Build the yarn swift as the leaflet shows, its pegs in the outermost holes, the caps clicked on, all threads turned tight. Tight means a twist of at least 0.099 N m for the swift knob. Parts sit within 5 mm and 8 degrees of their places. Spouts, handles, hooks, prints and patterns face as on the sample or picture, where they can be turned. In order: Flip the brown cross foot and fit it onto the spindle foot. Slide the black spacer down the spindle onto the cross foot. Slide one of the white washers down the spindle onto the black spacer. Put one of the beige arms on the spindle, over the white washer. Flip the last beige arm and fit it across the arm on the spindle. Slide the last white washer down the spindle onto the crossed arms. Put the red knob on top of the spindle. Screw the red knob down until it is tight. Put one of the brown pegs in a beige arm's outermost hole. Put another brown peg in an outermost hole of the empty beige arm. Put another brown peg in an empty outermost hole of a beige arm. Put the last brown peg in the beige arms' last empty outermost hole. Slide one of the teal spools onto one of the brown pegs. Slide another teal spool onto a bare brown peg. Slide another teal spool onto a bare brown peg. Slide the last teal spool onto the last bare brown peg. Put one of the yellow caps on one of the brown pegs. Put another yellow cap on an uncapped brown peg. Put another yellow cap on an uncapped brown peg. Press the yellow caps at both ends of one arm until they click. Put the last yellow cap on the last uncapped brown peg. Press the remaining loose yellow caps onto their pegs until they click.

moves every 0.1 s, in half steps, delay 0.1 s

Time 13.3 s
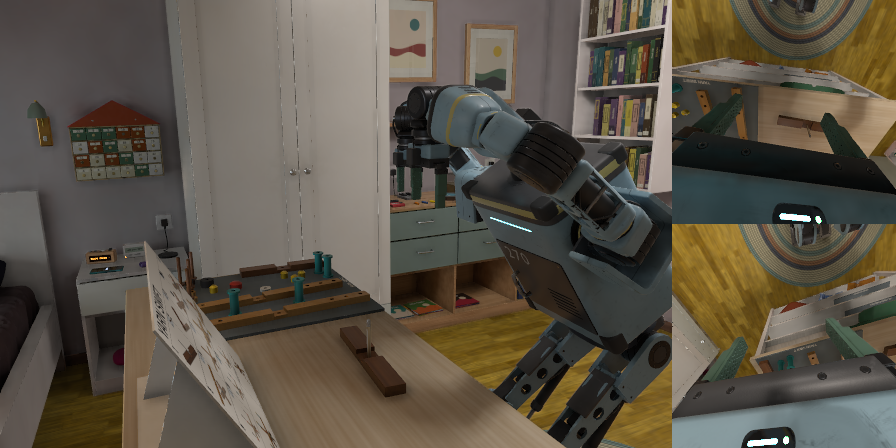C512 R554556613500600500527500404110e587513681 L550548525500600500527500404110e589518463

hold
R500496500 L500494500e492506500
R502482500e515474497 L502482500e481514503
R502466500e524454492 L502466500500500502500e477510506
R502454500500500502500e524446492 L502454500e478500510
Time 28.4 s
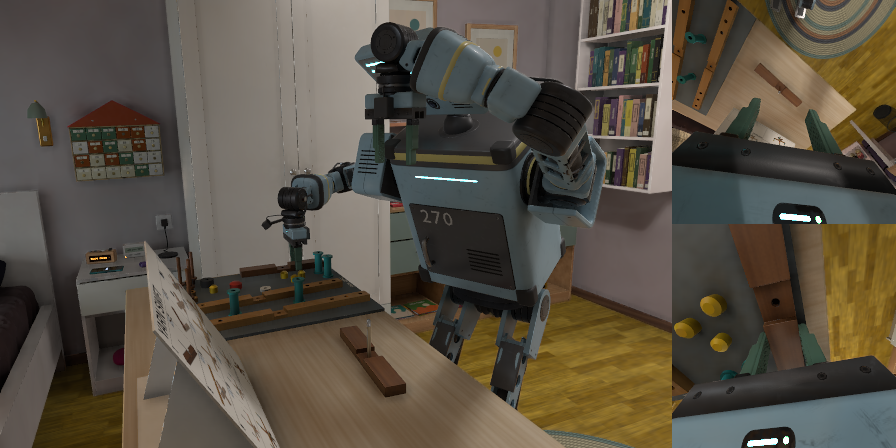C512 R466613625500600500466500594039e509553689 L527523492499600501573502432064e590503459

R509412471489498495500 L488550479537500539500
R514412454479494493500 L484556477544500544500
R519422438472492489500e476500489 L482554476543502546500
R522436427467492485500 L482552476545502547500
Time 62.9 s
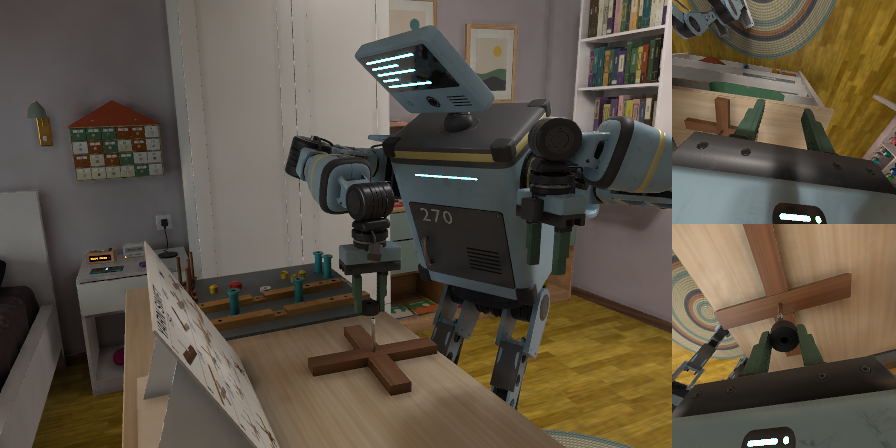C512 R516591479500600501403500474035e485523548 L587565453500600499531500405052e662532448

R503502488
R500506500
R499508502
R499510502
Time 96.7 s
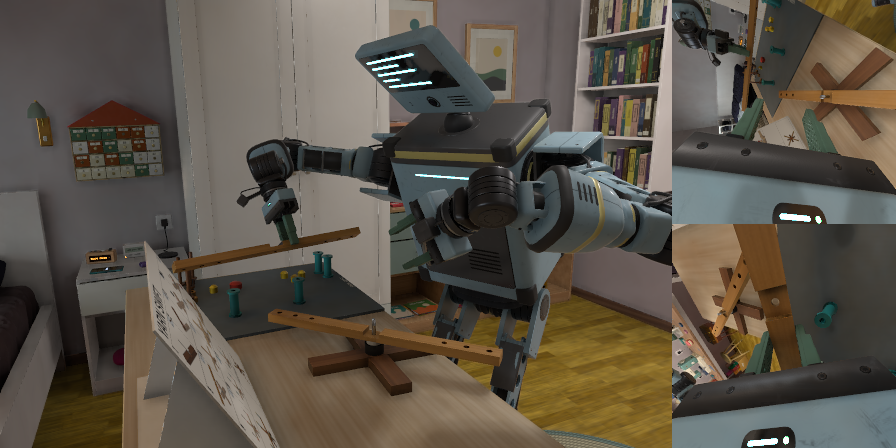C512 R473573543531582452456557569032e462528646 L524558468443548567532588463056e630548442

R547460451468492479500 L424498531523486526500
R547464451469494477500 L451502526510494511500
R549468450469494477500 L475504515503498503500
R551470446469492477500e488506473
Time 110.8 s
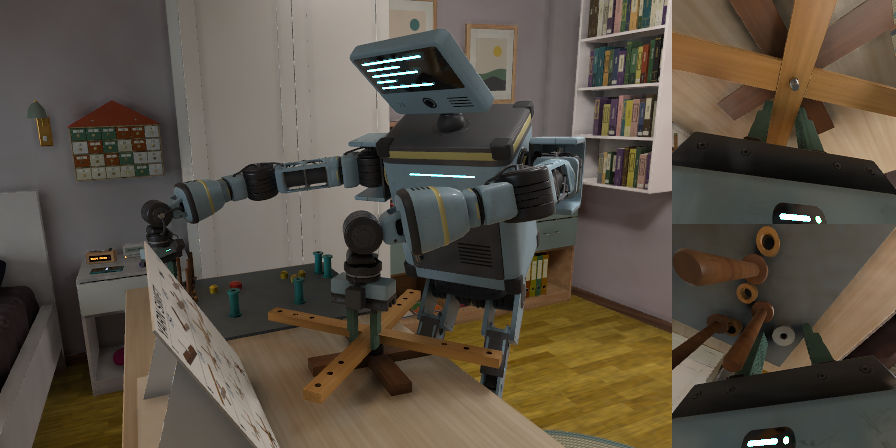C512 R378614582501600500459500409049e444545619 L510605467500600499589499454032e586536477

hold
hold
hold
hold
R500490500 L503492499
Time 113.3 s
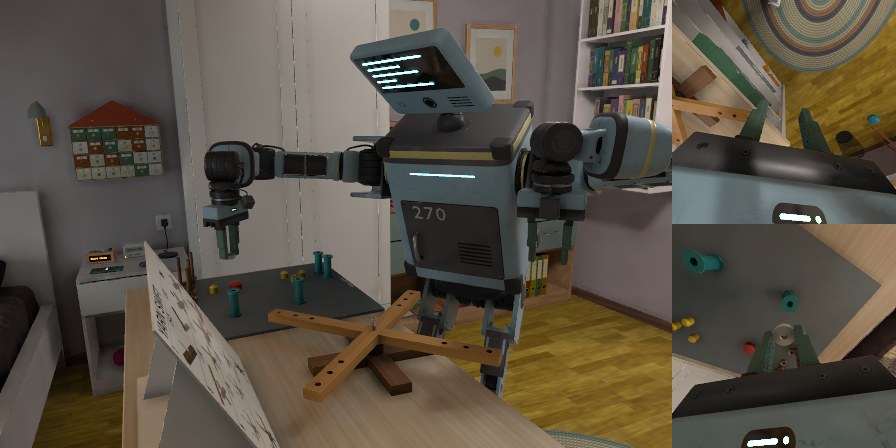C512 R437579538500600500452500412029e444531615 L598567470499600499589500454044e673522475

R585510432498504499500 L522500500
R585512432
R587510433500502500500
R587508433499504502500
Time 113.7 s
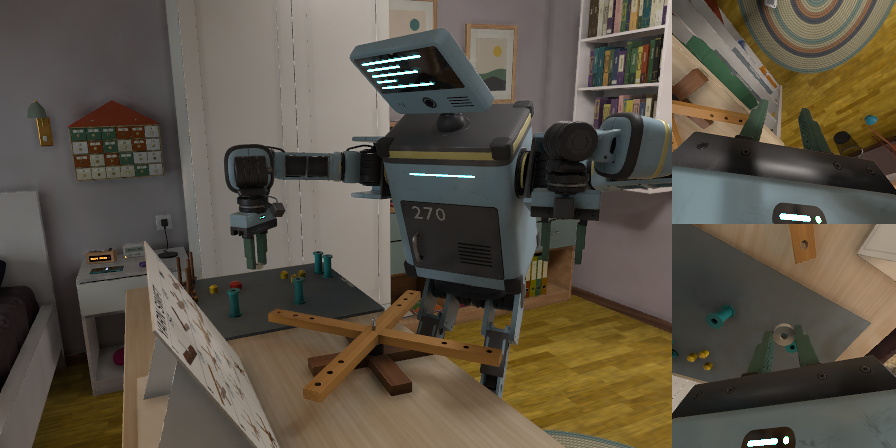C512 R455581523501600500450501413029e445531601 L602567470500600499589500454044e678524479

R587508433e523496424
R588508432498502499500e529492423
R588508432500502500500
R585510432500504500500
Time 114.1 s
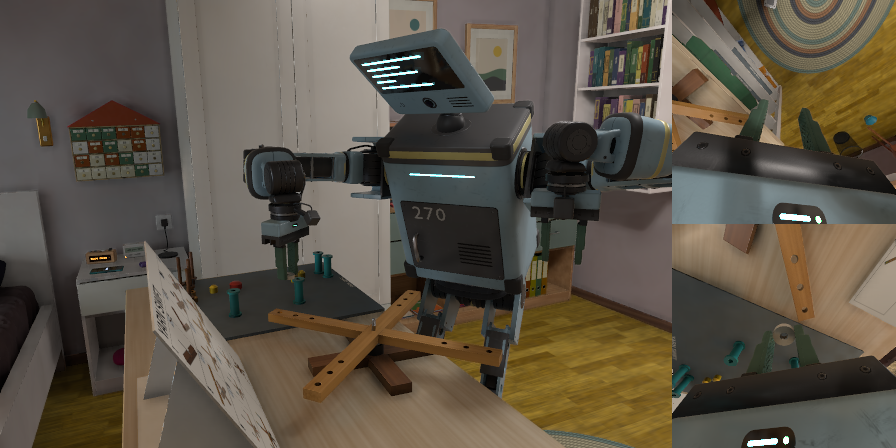C512 R475583509501600500448500415029e450530584 L602567470500600499589499454044e678524478

R584512434 L500500500
R587510433497502501500
R588508432497504501500
R588510432
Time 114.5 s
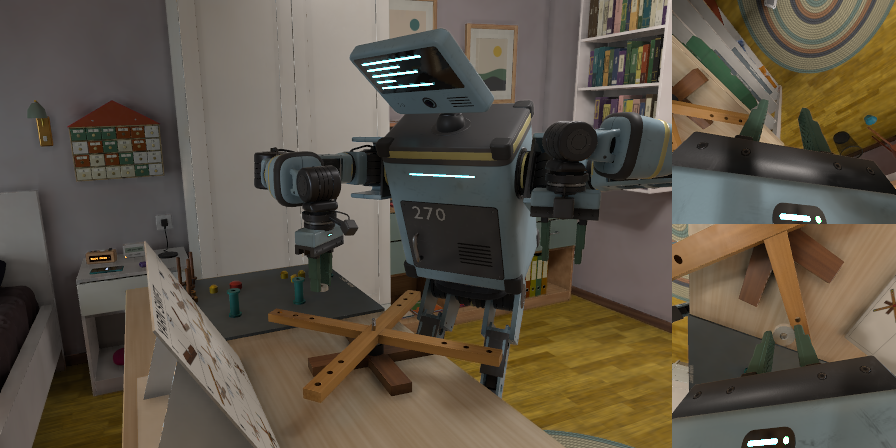C512 R493585494500600500446500416029e460531567 L602567470500600499589499454044e678524478

R586512435500502500500
R576518443500502500500
R550528462
R526530479
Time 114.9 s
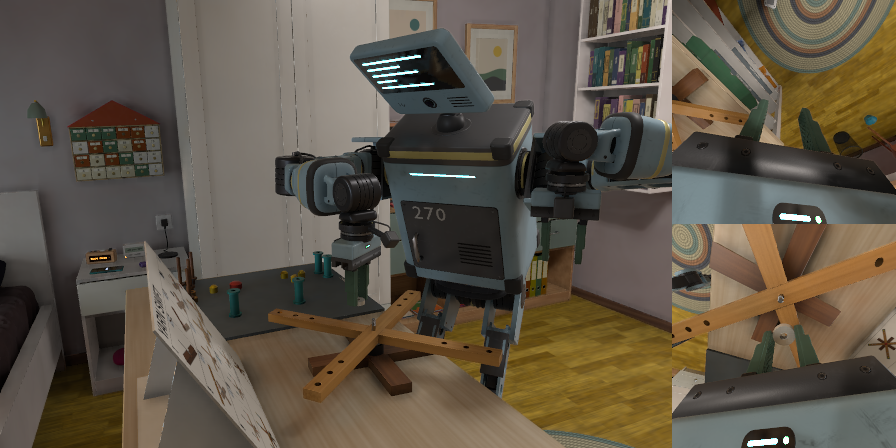C512 R511589481501600501444501417029e475533551 L602567470500600499589499454044e678524478

R510516492
hold
R500500500
hold
hold
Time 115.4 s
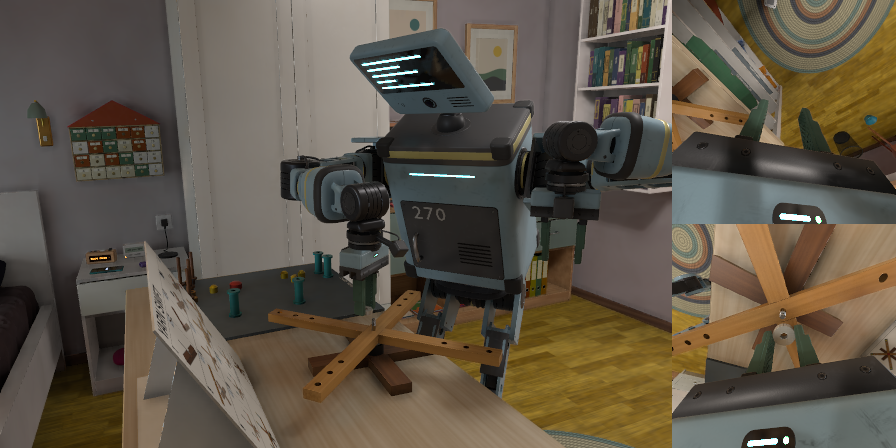C512 R513592480501600500444501417029e478535549 L602567470500600499589499454044e678524478

R512500489
R524500480
R524500480499500502500
R515500486
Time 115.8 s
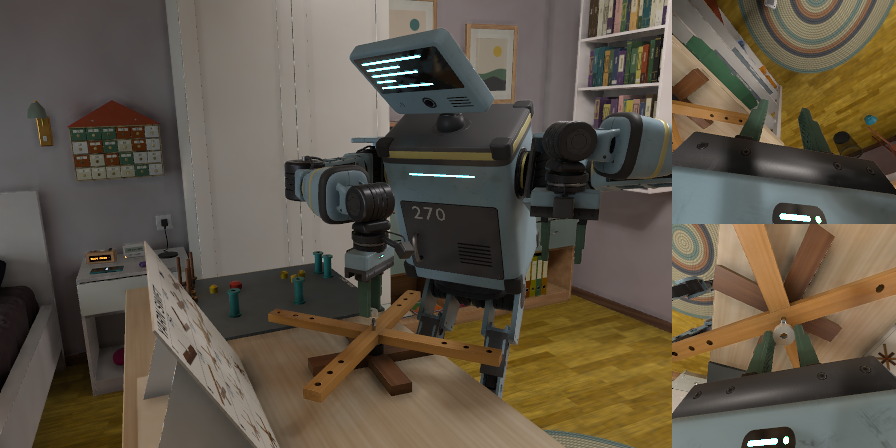C512 R516592477501600500444501417029e481535547 L602567470500600499589499454044e678524478

R506502495
R500506500
R496510502
R498510503
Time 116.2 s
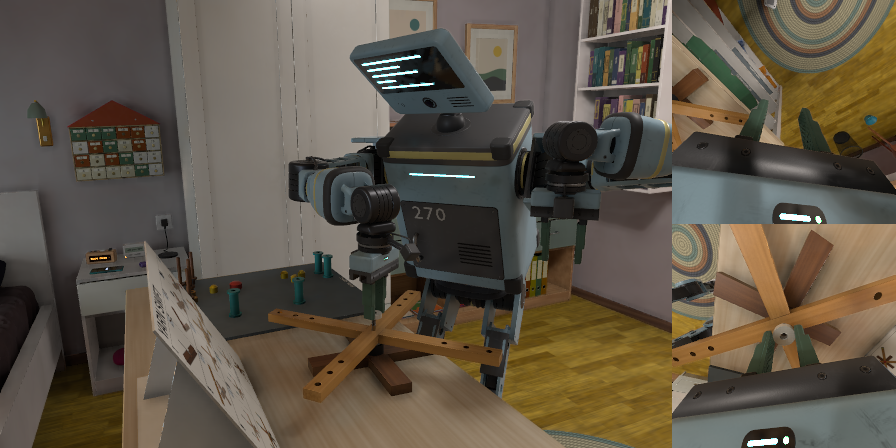C512 R517593476500600500444500417029e483535545 L602567470500600499589499454044e678524478

R500510500
R501510498
hold
R500502500
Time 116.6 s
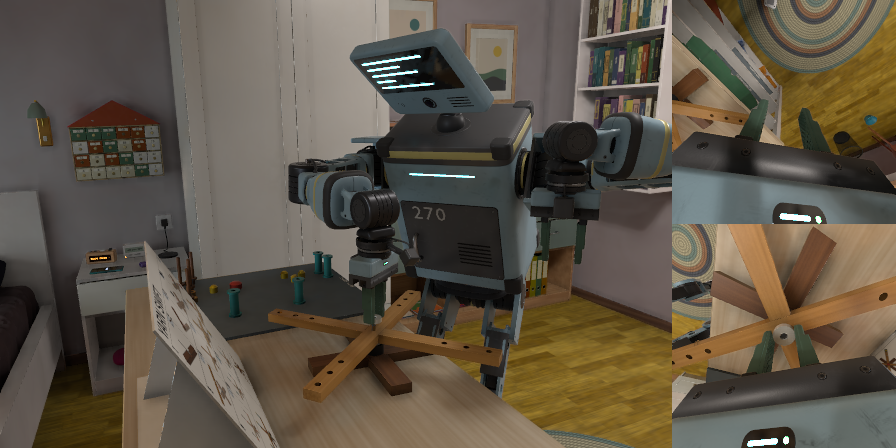C512 R517595476500600500444500417029e483537545 L602567470500600499589499454044e678524478

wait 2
R500502500
R501506498
R501508498
R502508501
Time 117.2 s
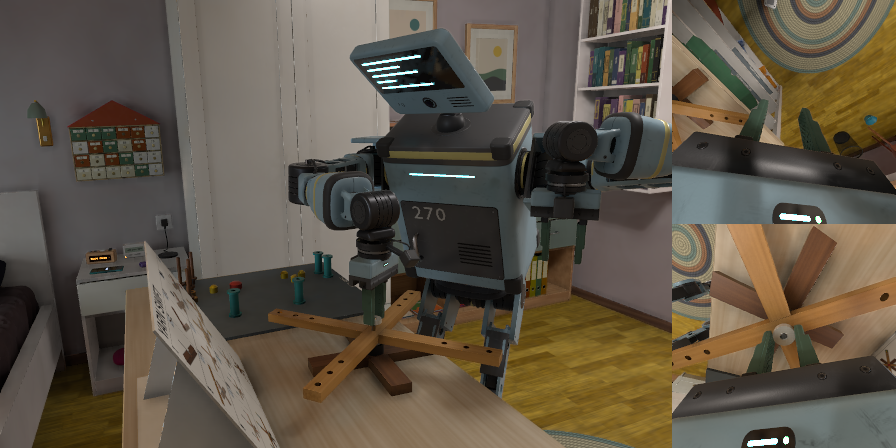C512 R517595476500600500444500417029e483537545 L602567470500600499589499454044e678524478

R499506502
R496506502
R499504502
R501504498
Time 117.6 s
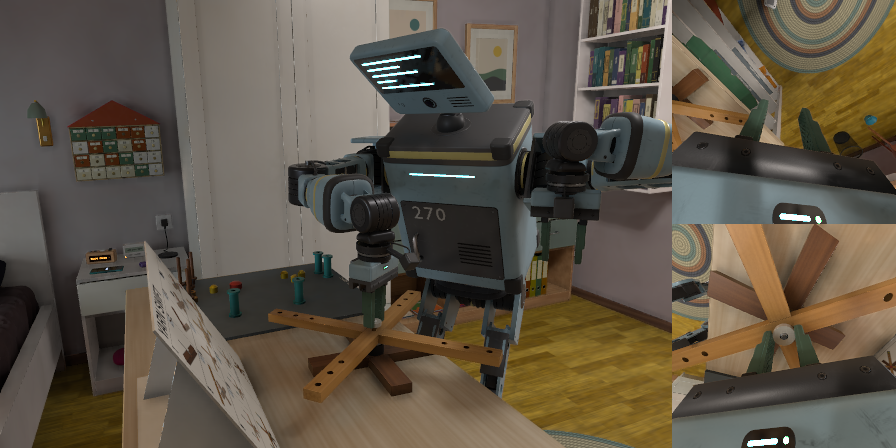C512 R517597476500600500444500417029e483538546 L602567470500600499589499454044e678524478

R501504498
R501506498
R500506500
R500508500
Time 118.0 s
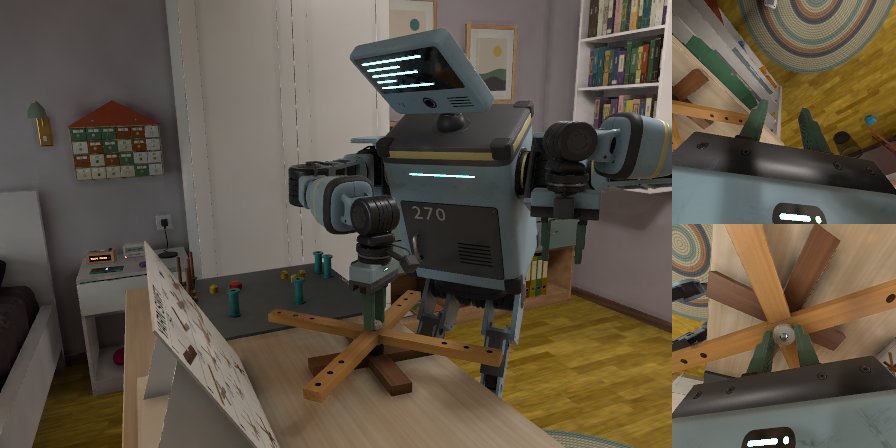C512 R517598476500600500444500417029e483538545 L602567470500600499589499454044e678524478

R500508500
R500506500
R500504500
hold
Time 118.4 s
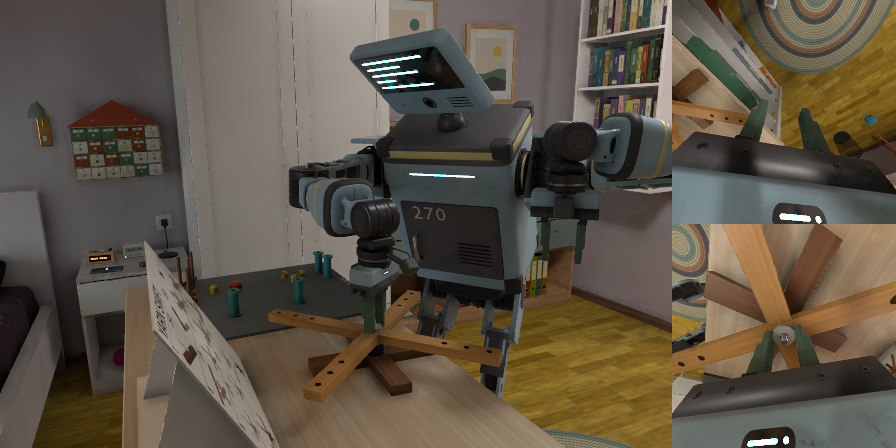C512 R517599476500600500444500417029e483539545 L602567470500600499589499454044e678524478

hold
R500502500500500500525
hold
hold
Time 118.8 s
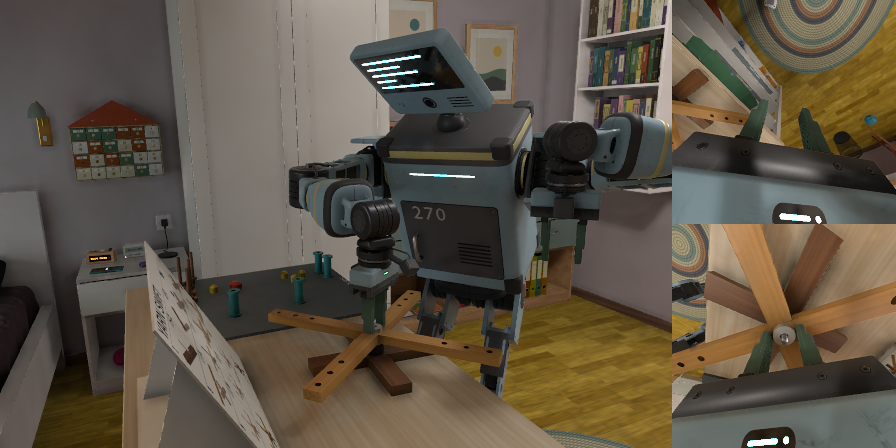C512 R517600476500600500444500417041e483539545 L602567470500600499589499454044e678524478

hold
R494488505
R487468515500498500500
R471458536500490500500
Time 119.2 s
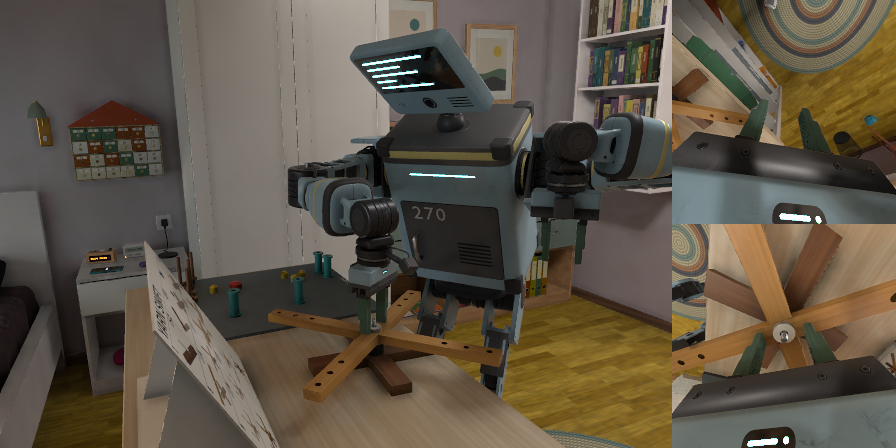C512 R516598477500600500444500417054e483539546 L602567470500600499589499454044e678524478

R448468562501478498500e432474550
R433484577501470498500
R429498582503468499500
R429504582503468499500
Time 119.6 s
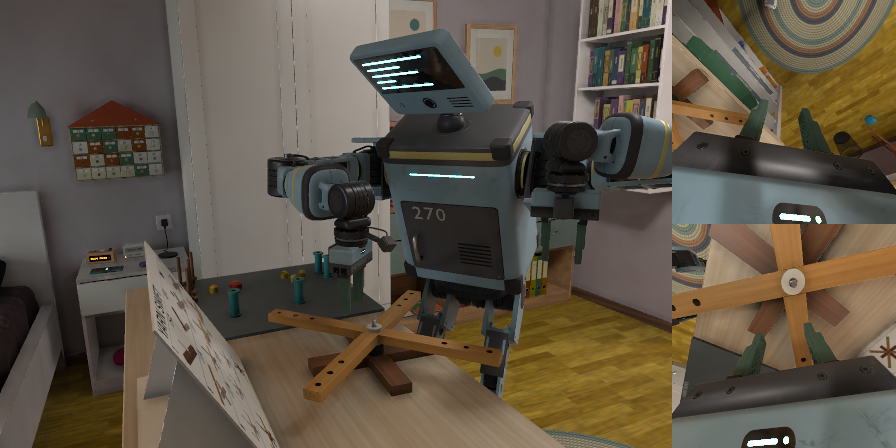C512 R505592490500600499459500409054e470534556 L602567470500600499589500454044e678524478

R430506585503466499500
R430508585501466498500
R428506584501468498500
R429506582503468499500
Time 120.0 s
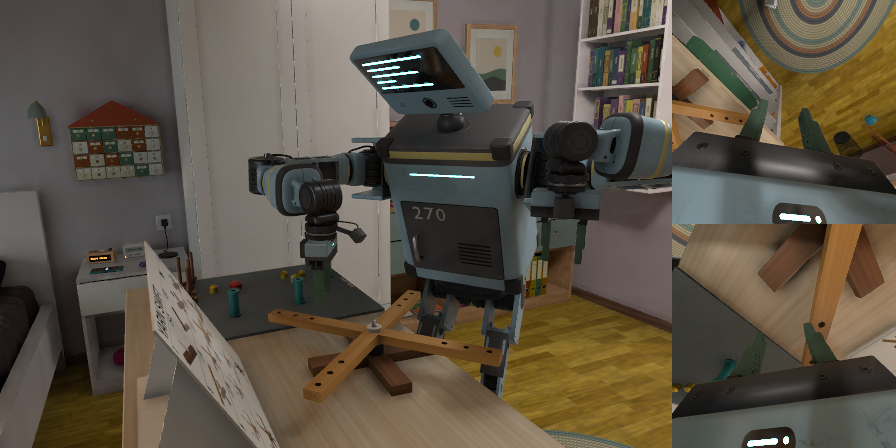C512 R489593508501600499483500401054e455535574 L602567470500600499589500454044e678524478

R432506582503468499500
R431508584503468499500e468498597
R429506582501468498500
R430506581501468498500
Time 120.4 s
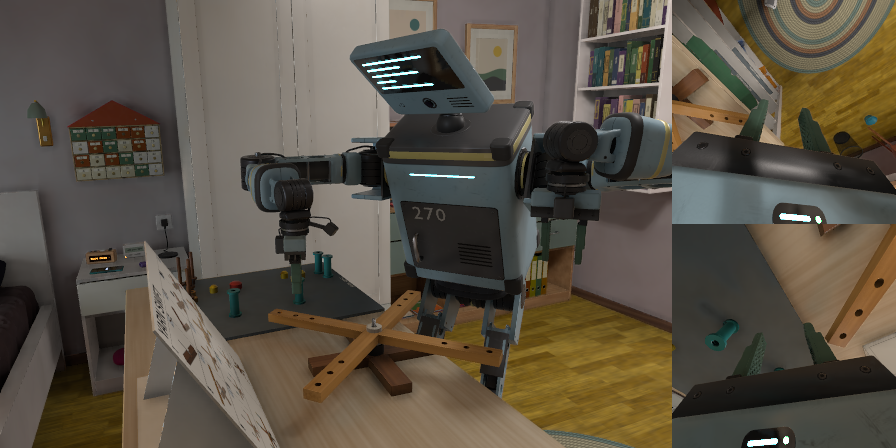C512 R474595526500600500507500400054e446535595 L602567470500600499589500454044e678524478

R431506584500468500500
R432506582502468501500
R430506581503466499500
R430506581501466498500
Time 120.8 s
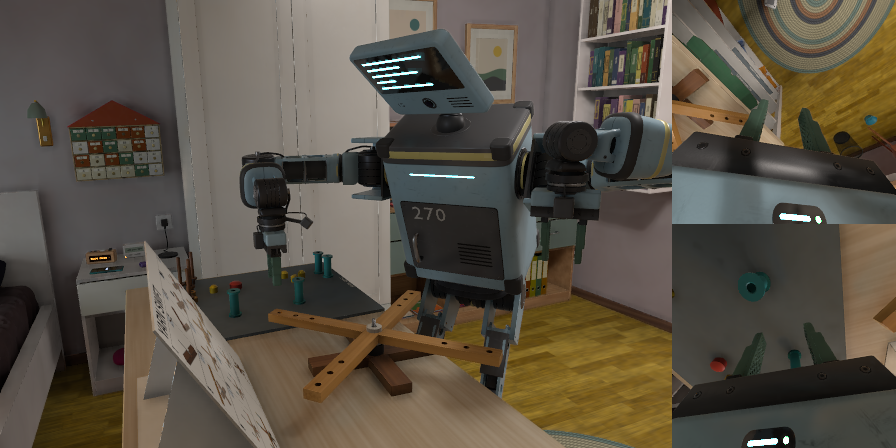C512 R459596544500600500531500405054e443537617 L602567470500600499589500454044e678524478

R429506582501468498500
R431506584500468500500
R431508584500468500500
R432510582501466498500
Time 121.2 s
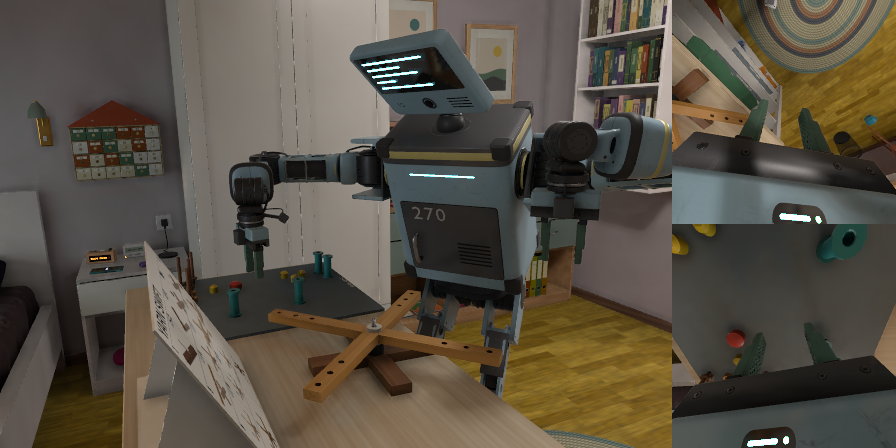C512 R443597562500600500553499415054e446538637 L602567470500600499589500454044e678524478

R431512579503466499500
R442518567502474501500
R462526545500484500500
R483526522500492500500
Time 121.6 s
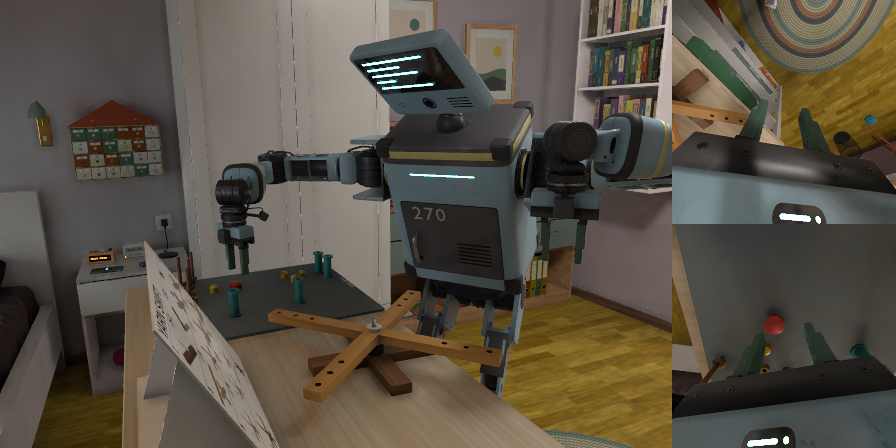C512 R430601577500600500570500428054e451538650 L602567470500600499589500454044e678524478

R493514507
hold
hold
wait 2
R497522501500498500500
